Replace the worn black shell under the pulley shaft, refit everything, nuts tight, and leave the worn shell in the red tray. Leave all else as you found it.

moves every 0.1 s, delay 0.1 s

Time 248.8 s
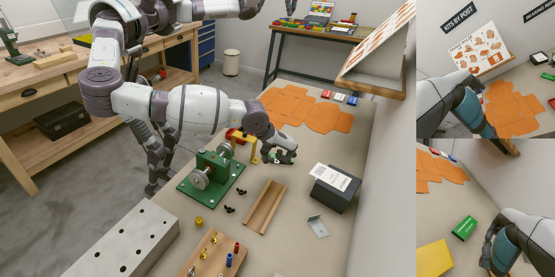C538 R561649402500600499600500507005t524540633i527576635m509556578e423577399 L573547539500600499409501541119t522514652i530370654m506370654e556561643

R454467489501474501500
R452464488501472501500
R451465488501472501500
R454468489501474501500e479488497
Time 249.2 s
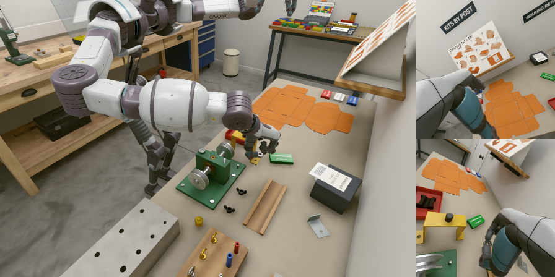C538 R545637398501600499593500536005t524540633i527576635m509556578e409574396 L572547539500600499409501541119t522514652i530370654m506370654e556561643

R458474490501476501500
R463483490501478502500
R466493491500480502500
R473500493500484502500
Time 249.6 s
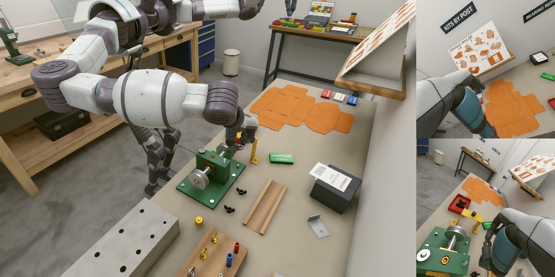C538 R527625393501600499574500568005t524540633i527576635m509556578e400570395 L572547539500600499409501541119t522514652i530370654m506370654e556561643

R479504495501488501500
R486512496501492501500
R491519497500495501500
R496519499
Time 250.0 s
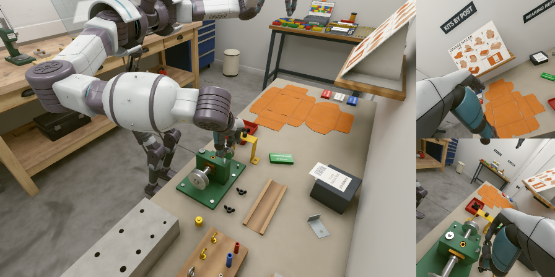C538 R516626390501600499557500582005t524540633i527576635m509556578e397571395 L572547539500600499409501541119t522514652i530370654m506370654e556561643

R499513500500499501500
R500507500
hold
hold
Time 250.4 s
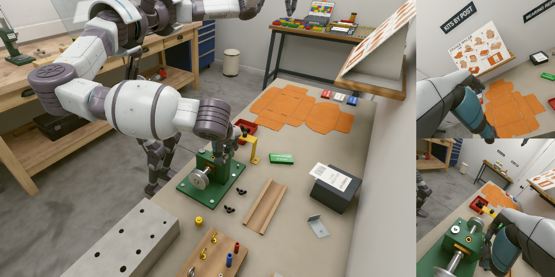C538 R515632390500600499555501584005t524540633i527576635m509556578e397573396 L573547539500600499409501541119t522514652i530370654m506370654e556561643

hold
R500501500500500501500
R500502500501500502500
R500502501
R500502500
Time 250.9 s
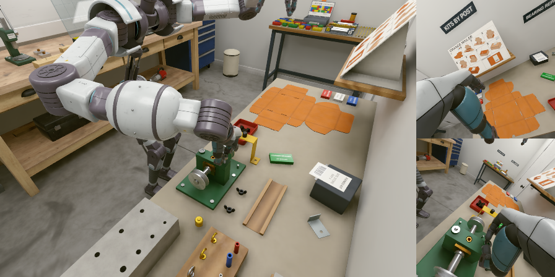C538 R514632390498600500555501584005t524540633i527576635m509556578e398573396 L572547539500600499409501541119t522514652i530370654m506370654e556561643

R500502500
R500503500
R500504500
R500505500
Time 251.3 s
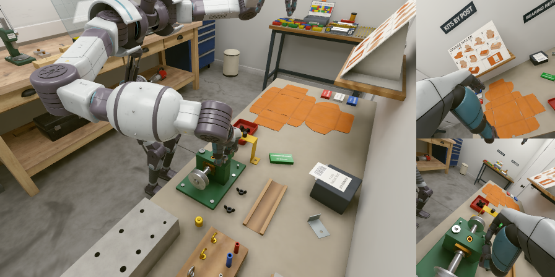C538 R514633390498600500555501584005t524540633i527576635m509556578e398573396 L572547539500600499409501541119t522514652i530370654m506370654e556561643

hold
hold
hold
R500503500
R500507500
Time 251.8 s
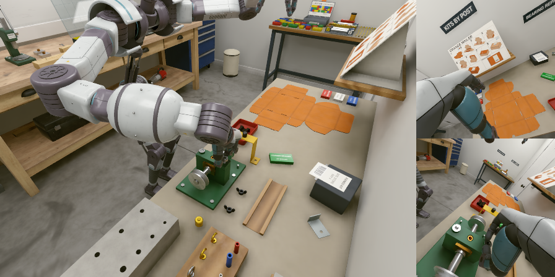C538 R514634390498600500555501584005t524540633i527576635m509556578e398574396 L572547539500600499409501541119t522514652i530370654m506370654e556561643

R500509500
R500507500t502506498i501495498e500498500
Rt500502499i500498499
R500500500t500499500i500501500
